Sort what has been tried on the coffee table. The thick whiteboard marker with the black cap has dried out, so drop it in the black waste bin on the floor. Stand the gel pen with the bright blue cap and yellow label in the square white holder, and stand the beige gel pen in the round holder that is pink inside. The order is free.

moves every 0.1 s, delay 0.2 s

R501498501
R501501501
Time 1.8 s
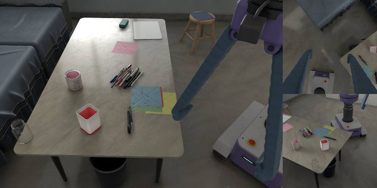C543 R545608323501600500430500571190e616443380

R500507500e500509500
R500514500e500517500
R501521501e500522500
R501524501e499523499
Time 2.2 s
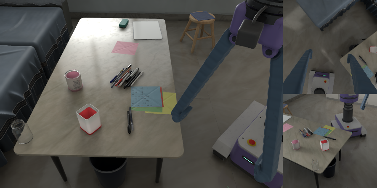C543 R545611323501600500430500571190e616445380

R501522500e499522499
R500518500e500520500
R500518500e500520500
R500518501e500520500
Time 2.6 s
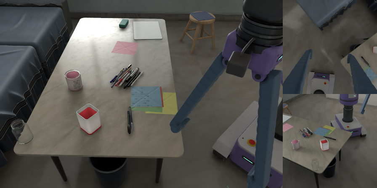C543 R546620323501600500430500571190e616454379

R500517500e500519500
R501515501e501518501
R501511501e502517502
R501504500
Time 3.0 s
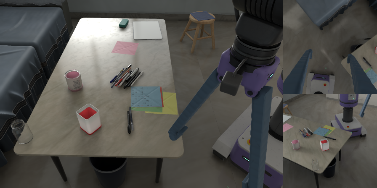C543 R545629323501600500430500571190e616463379

hold
R500498500
hold
hold
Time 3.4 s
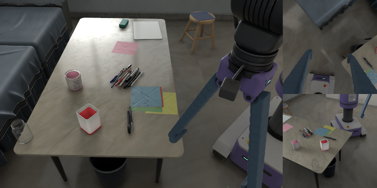C543 R545632323500600500430500571190e617467380

R496501513500500500484
R489505527
R482508542
R478511551500501500500
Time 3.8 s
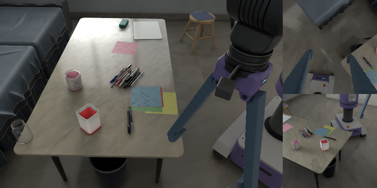C543 R544633327501600501430500571177e616467380

R475513558500504500500
R474514561500507501500
R474513562501510501500
R474513563501512501500
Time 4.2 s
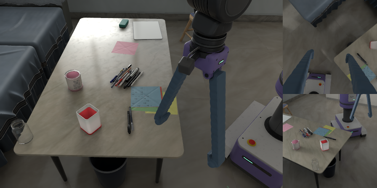C543 R534639349501600499433501574174e608467391

R473514562501514501500
R473513562501515501500
R474512561502515501500
R474514562502516501500
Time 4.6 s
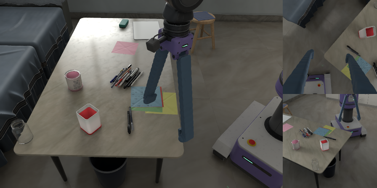C543 R521645376501600498448502586174e599469406

R474513561502517501500
R473513562501518501500
R473514562501518501500
R474514563501518501500
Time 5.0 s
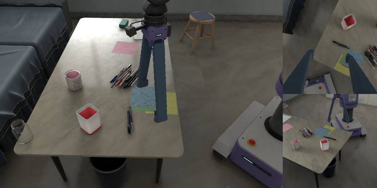C543 R510652402501600499471502596174e590475420

R474514562502518501500
R473513561502517501500
R473513561502517501500
R474513562501517502500
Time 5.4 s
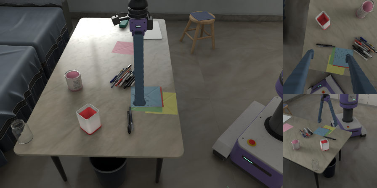C543 R499657426501600498495502600174e582484436

R474514562501516502500
R473514562501515502500
R473517560502514501500
R474519559502513501500
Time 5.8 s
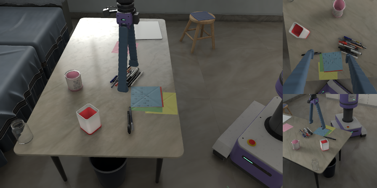C543 R485665456501600498523501597174e575496452

R475525558502511502500
R476529556501509502500
R479529548501506502500
R482529540
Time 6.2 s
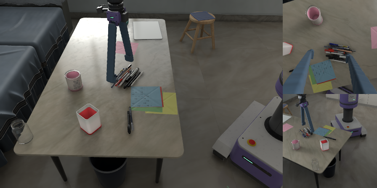C543 R475673478502600499539500592174e568516467

R486522530502501502500
R489517522
R494508511
hold
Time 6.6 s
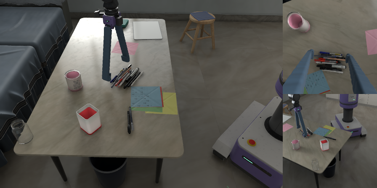C543 R468685496502600499545500589174e565539477

hold
hold
hold
hold
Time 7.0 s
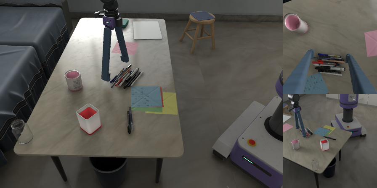C543 R466688499500600500545500589174e564543478

R499497500
R499496500
hold
hold
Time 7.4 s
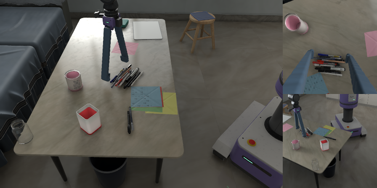C543 R466687499500600500545500589174e564542478

hold
R500500500
R500501500
R500503500
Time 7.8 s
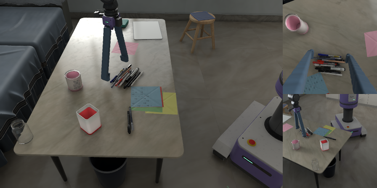C543 R466687499500600500545500589174e564542478

R500503500
R500504500
R500504500
R501504500
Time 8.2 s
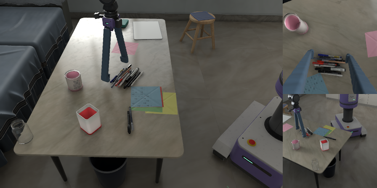C543 R465689499500600500545500589174e564544478

R501503501
R500502501
R500503500
R500503500
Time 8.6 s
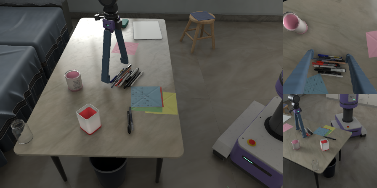C543 R465691499500600500545500589174e564546478

R500503500
R500504500
R500504500
R500504500
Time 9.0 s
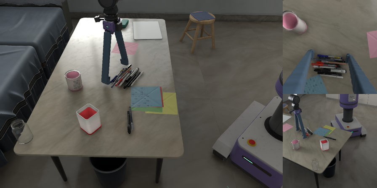C543 R465693499500600500545500589174e564548478

R500504500
R500504500
R501504500
R500503501
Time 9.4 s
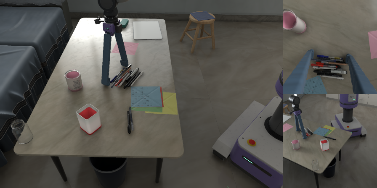C543 R465696499500600500545500589174e564550478

R500498500
hold
hold
hold
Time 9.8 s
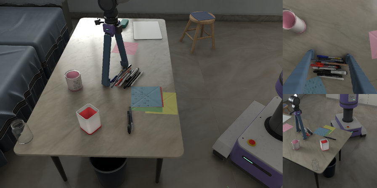C543 R465696499500600500545500589174e564551478

hold
hold
R501498501500501500465
hold
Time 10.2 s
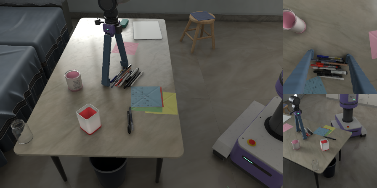C543 R465696499500600500545500589174e564551478

R500497501
R501499501
R501496501
R501490500
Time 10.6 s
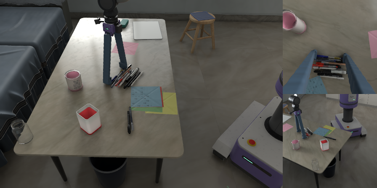C543 R465695499500600500545500589142e564550478

R500481500
R500476500500500501507
R501482500
hold
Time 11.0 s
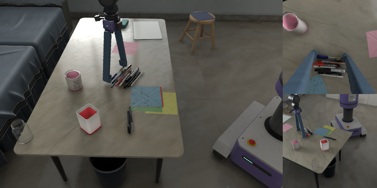C543 R465691499500600500545500589142e564546478

hold
hold
hold
R500498500
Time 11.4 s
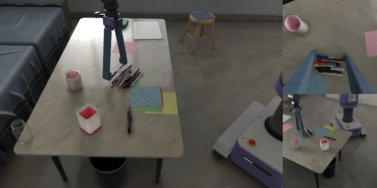C543 R466688499499600500545500589143e565542478

hold
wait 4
R501499501
hold
hold
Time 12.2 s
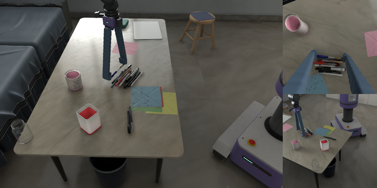C543 R465688499499600500545500589143e565542478

hold
R499488495
R497475488
R495460481
R494456474
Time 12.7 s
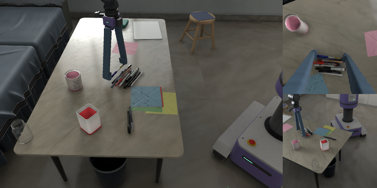C543 R465687498499600500546501589143e565540478

R492457465500499500500
R490464457501499502500
R488477449502499504500
R486487444502499505500
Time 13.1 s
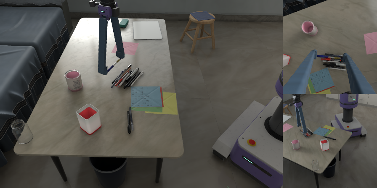C543 R462669487498600500545500589143e565528470

R485496442502499505500
R485497442502499506500
R486497443502499506500
R486497442502499506500
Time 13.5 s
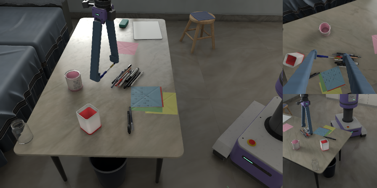C543 R457663463492600504544500590143e566518454

R485497442502499506500
R485497443502499506500
R485498442501499506500
R486499443501499505500
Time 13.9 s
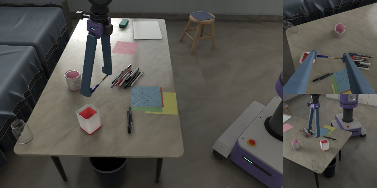C543 R451663438484598509543499590143e567516437

R487500448501499504500
R489501455501499504500
R491500465
R493499474
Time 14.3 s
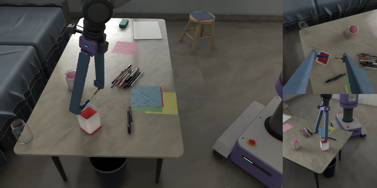C543 R445663413478597511542499591143e568521421

R496500486
hold
hold
hold
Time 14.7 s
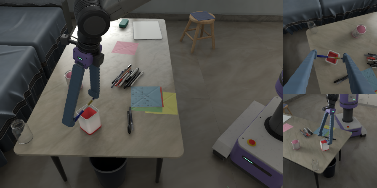C543 R442664401476596512542499591142e568528414

hold
R501507501
R501515502
R500515502
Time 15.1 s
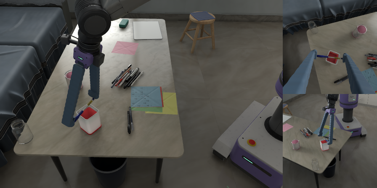C543 R442664401475596511541500591143e568527414

R500506501500500500520
R500500500
R500500500
hold
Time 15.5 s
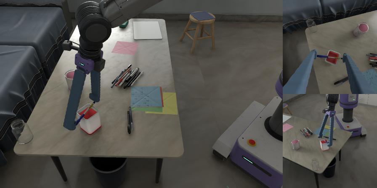C543 R442669402475596512541500591149e567531414

hold
R502495500
R503490499
R504482498
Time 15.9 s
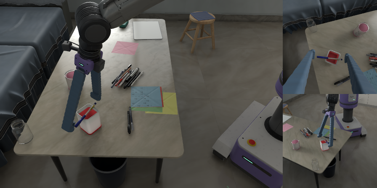C543 R442670402476596512541500591163e567532414

R505477497499502501460
R503480493497511502460
R500487489494521503460
R498496488492529504460
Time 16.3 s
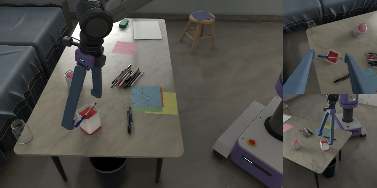C543 R443664401475596511542500591158e569524414

R498495489490533505460
R498495489490534506460
R498497490490535506460
R498499490490535507470
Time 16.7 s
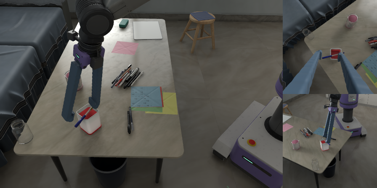C543 R443661396474596511574513566077e569524412

R498501491490535507500
R499501491490535506500
R498503491490535506500
R498504490491533506500
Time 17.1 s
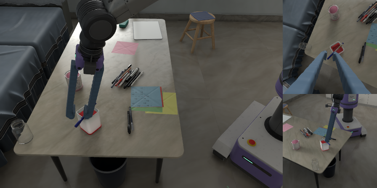C543 R442661391471595512595527517032e570523408

R498504489492530506500
R499503493495518503500
R500500498498506501500
R500497501499501501500
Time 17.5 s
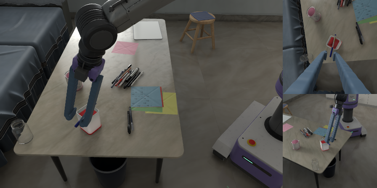C543 R441663387470594514588534466032e571528404

hold
hold
R498510500500499500494
R495522500
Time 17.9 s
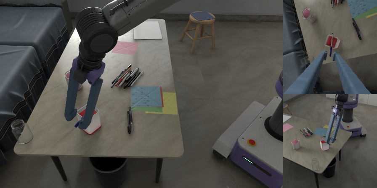C543 R441664386469594514585534460032e571528404

R494524501
R496514502500500501481
R498504501
hold
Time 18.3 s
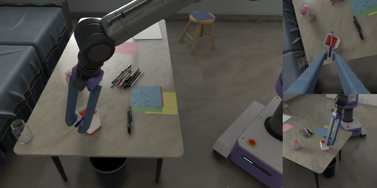C543 R439672386470594514586533461026e569537404

hold
hold
hold
R500498500
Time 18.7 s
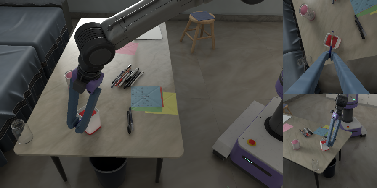C543 R439673386469594514586534461007e569538404

R499492498497500501500
R497484494494500503500
R495476492489500505500
R495474491485500506500
R496474494483500507500
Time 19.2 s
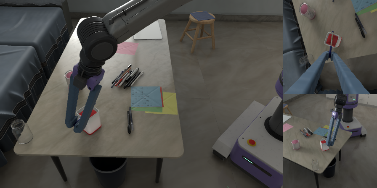C543 R438669384466594509585535459007e569533405

R497476495483499507500
R497479497484499506500
R497484499487500505500
R499488500490500504500
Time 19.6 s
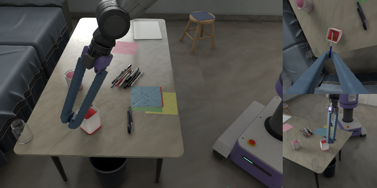C543 R436660382457590490581533453007e572511415

R499490501491499503500
R499491501491499503500
R500491501492500503500
R501492501493500503500
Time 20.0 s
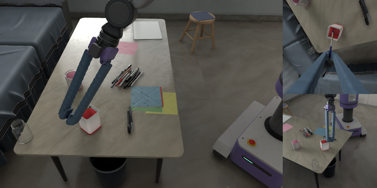C543 R435655382451584475579530447007e573503423

R501493502493499503500
R500495503493499503500
R501495503493500503500
R502494503492500503500
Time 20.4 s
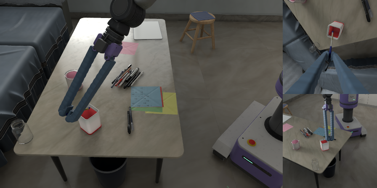C543 R435653382448579468578529444007e574501429

R502494504491500503500
R503494505490499504500
R504494507489499506500
R504494511488500506500
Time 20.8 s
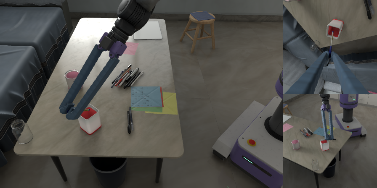C543 R436651384444571458576525440007e573500435

R504493511486500507500
R507495514482499508500
R508497520479499510500
R509501522478500510500
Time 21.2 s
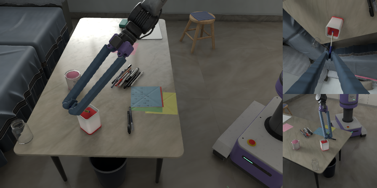C543 R438650387439559448574521437007e571503445

R510508520480500510500
R507519512488499507500
R503527504495499503500
R502525499
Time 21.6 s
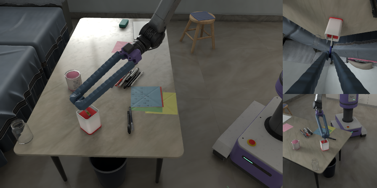C543 R441651396432534435572512431007e566521460

R502520500
R502514500
R500509500
R501505500
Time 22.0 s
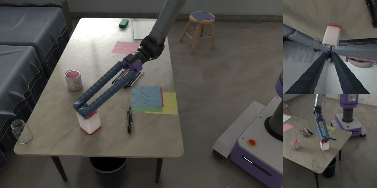C543 R442662397432529433572510431007e563534463

R501500500
hold
hold
R500498500500500500529
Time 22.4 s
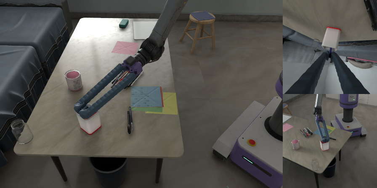C543 R442665397432529433572511431007e563537463

hold
hold
hold
R501498501
R503496502
